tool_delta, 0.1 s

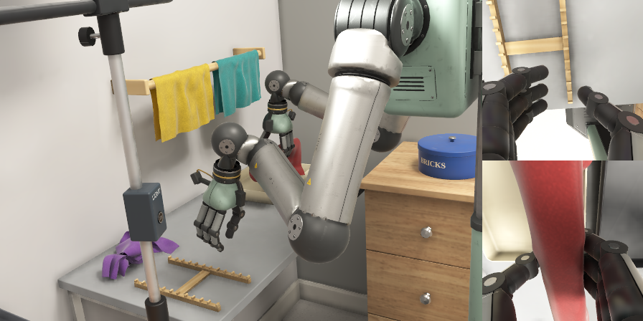R 63 506 1569, -9 100 4, 84 9 -54, 15, tips 0 -27 144, 23 5 146, 0 6 146, -23 5 146. L -94 522 1082, -18 98 11, 67 4 74, 34, tips 0 27 145, 23 -25 146, 0 -25 147, -23 -25 147. Base. Camera 1393, -3 31 95, 100 9 0

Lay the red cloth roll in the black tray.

R525494510498500500485t500512497i500492497m500492497r500493497 L500500500500500500501t500500500i500499500m500500500r500500500 B500500500
